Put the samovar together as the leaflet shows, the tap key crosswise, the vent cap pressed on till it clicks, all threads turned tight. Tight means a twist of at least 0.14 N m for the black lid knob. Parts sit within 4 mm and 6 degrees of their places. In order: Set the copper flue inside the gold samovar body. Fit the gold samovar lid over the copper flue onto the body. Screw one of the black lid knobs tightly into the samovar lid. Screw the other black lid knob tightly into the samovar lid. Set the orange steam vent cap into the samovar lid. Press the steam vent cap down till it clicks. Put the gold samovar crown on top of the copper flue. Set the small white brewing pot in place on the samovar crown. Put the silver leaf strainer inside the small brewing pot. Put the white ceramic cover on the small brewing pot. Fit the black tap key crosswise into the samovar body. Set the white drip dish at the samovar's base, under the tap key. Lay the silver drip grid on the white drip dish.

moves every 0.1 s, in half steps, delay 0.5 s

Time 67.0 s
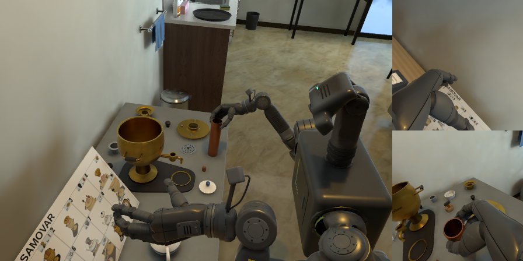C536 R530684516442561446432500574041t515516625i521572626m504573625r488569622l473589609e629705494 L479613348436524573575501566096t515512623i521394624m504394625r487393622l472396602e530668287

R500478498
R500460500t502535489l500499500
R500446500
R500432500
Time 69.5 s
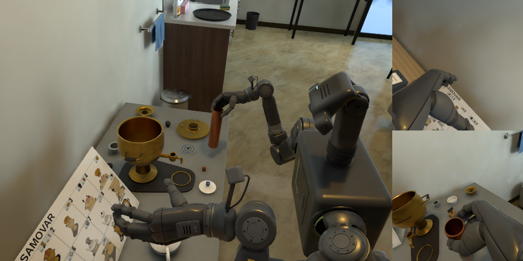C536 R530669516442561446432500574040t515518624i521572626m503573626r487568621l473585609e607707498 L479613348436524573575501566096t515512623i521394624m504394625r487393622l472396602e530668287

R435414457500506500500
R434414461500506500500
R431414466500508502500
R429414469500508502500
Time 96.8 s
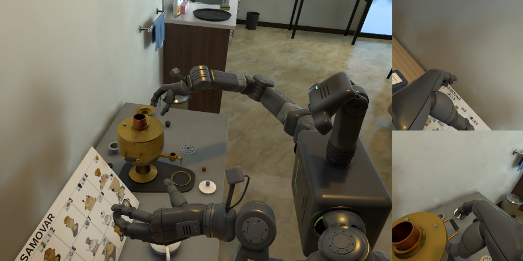C536 R469660504457585470443501582057t515512624i524584626m506584625r490540566l478539559e575643526 L479613348436524573575501566096t515512623i521394624m504394625r487393622l472396602e530668287

R502554592519478485500t500509499i500495499m500495499r500500499
R503556589519480485500t500498500i500501500m500502500r500500501
R502558590519480485500
R503560589520478487500
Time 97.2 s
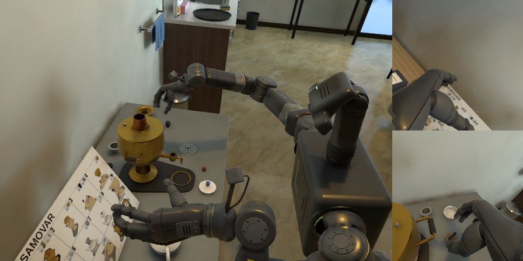C536 R470671522472592473433501574050t515514624i524580626m506578625r490540566l478539559e577645526 L479613348436524573575501566096t515512623i521394624m504394625r487393622l472396602e530668287

R503560587520478487500
R505560587520478487500
R504560581520480489500
R504558573521482491500
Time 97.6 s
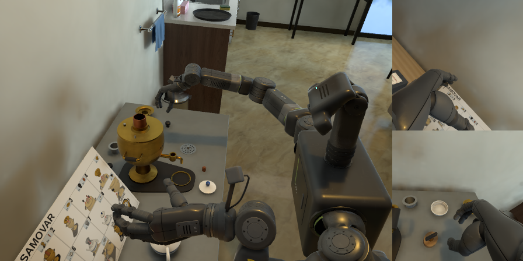C536 R471683540485597481423501564041t515520624i524576625m506575625r490540566l478539559e574646525 L479613348436524573575501566096t515512623i521394624m504394625r487393622l472396602e530668287

R504544554517486494500
R504522528
hold
R502496500502500500500
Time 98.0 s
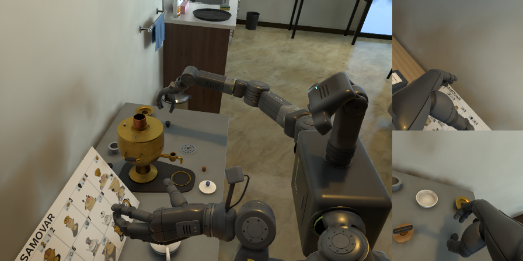C536 R472695557496600491415501552046t515517624i524577625m506577625r490540566l478539559e567650522 L479613348436524573575501566096t515512623i521394624m504394625r487393622l472396602e530668287

hold
hold
R501524496
R503552495
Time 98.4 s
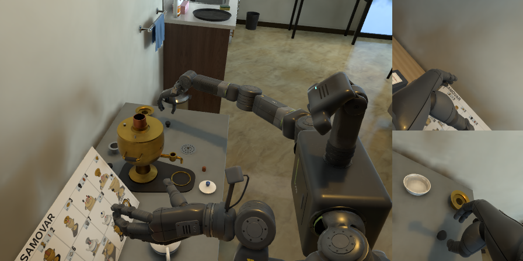C536 R472703567500600499411500545046t515517624i524577625m506577625r490540566l478539559e562652519 L479613348436524573575501566096t515512623i521394624m504394625r487393622l472396602e530668287

R503570495
R502564498
R501552496
R503542497t500502500i500498500m500498500
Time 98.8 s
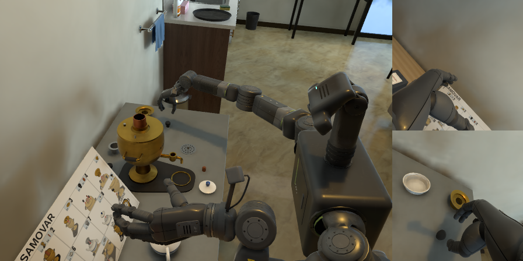C536 R472703567500600500411500545046t515517624i524577625m506577625r490540566l478539559e562652519 L479613348436524573575501566096t515512623i521394624m504394625r487393622l472396602e530668287

R502528498t500504500i500495500m500496500
R502518498t500500501i500499500m500499500
R502508498t500506500i500498500m500498500r500500499
Rt500501500i500499500r500499500
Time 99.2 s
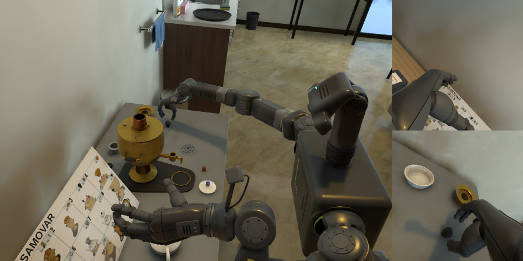C536 R472715566500600500411500545046t515517624i524577625m506577625r490540566l478539559e560658516 L479613348436524573575501566096t515512623i521394624m504394625r487393622l472396602e530668287

Rt500505499i500497500m500498500r500500499
Rt500511498i499493499m500494499r500500497l501500498
Rt499503500i500496500m500496500r500501500l501500501
Rt499502501i500496501m500496501r500500501
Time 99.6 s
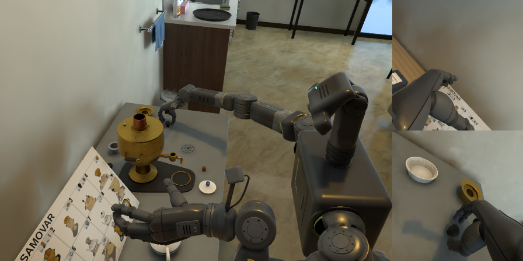C536 R472721566500600500411500545041t515519624i524575625m506575625r490540566l478539559e559660515 L479613348436524573575501566096t515512623i521394624m504394625r487393622l472396602e530668287

Rt500500501i501497501m500497501
Ri500495500m500496500
Rt500504500i500493500m500495500
Rt500504500i500494500m500495500
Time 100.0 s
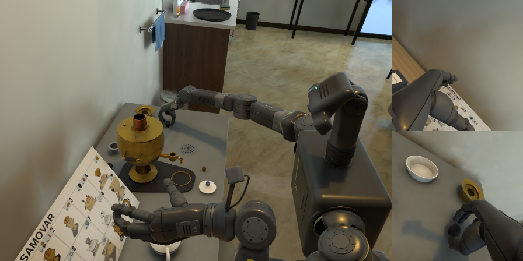C536 R472722566500600500411500545029t515527623i523570625m506571624r490540564l479539558e559660515 L479613348436524573575501566096t515512623i521394624m504394625r487393622l472396602e530668287

Rt500501500i500499500m500499500
Rt501510497i499496498m500497498r500500499l500500499
Rt502518495i498493497m500494497r500500497l500500497
Rt502522493i498490496m500491496
